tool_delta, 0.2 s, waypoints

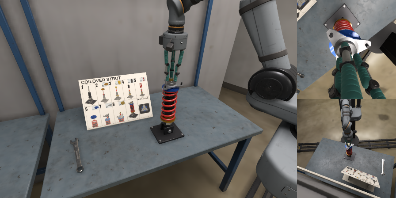R 111 292 683, 0 100 1, 92 0 38, 28. Base. Camera 646, 0 52 86, 100 0 0

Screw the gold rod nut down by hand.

R500500500500500446500 B500500500
